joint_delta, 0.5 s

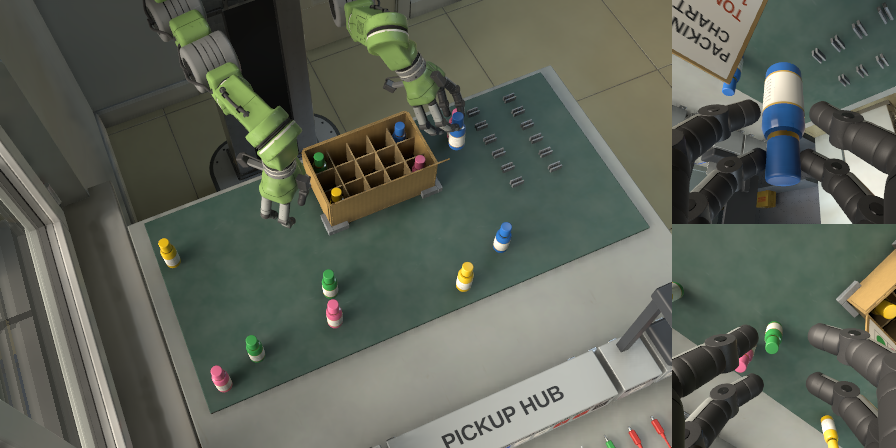R joints -7 16 67 35 108 161 -17, 583 -134 307, 0 -1 -100, -69 73 0, 31, tips 19 -23 146, 18 23 147, -18 23 147, -18 -23 147. L joints -7 -17 52 95 103 133 80, 517 256 285, 40 40 -82, -71 71 0, 30, tips 18 23 146, 18 -23 146, -18 -18 147, -18 17 147. Torso joints 815. Base. Camera 1333 -285 1647, -45 15 -88, 39 92 -4

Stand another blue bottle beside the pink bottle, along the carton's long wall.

R500499491508504496504501t500500500i500500499m500500500r500501500 L307450493504386561622499i500501500m500512496r500487496 T503
